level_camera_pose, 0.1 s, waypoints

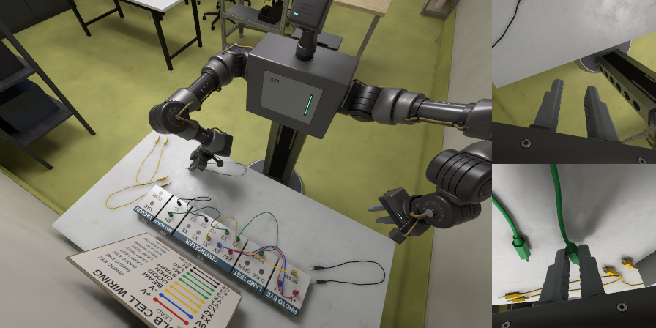R -235 916 555, -57 82 -3, 1 -3 -100, 13. L 403 612 220, -10 96 27, -51 -28 82, 26. Base. Camera 946, 2 84 53, 100 -3 0
R441729389443582497501497400013 L601653305490596527449472582026 B500500500

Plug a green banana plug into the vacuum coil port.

R438715384444582486478469408000 L601653305490596526449472582026
